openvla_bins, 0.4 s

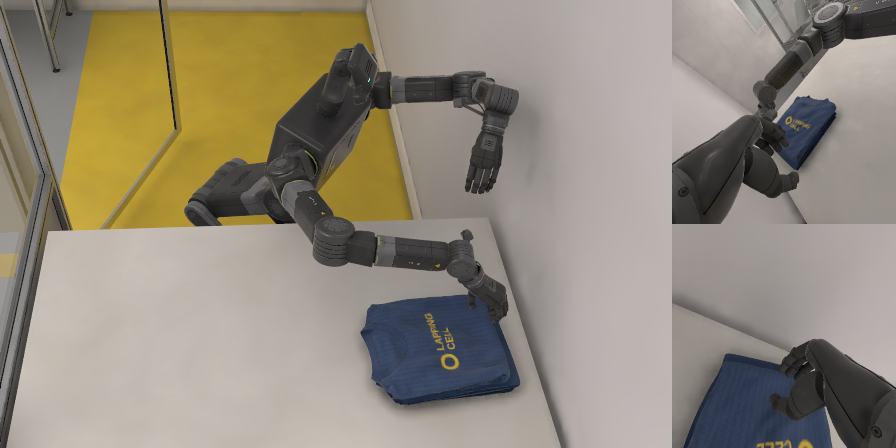R 381 216 1874, -9 64 76, 98 18 -3, 34, tips 15 22 124, 21 71 125, 4 71 125, -12 72 122, -28 74 109. L 355 -111 1892, -11 74 66, 27 -62 74, 40, tips 15 -19 124, 21 -74 126, 4 -74 125, -13 -75 122, -28 -76 110. Base. Camera 2465, 8 -65 -76

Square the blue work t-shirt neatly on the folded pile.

146 149 133 130 118 133 91 128 128 128 128 128 128 128 128 128 128 128 128 128 128 128 128 128 128 128 128 128 107 128 128 128 128 128 128 128 128 128 128 128 128 128 128 128 128 128 128
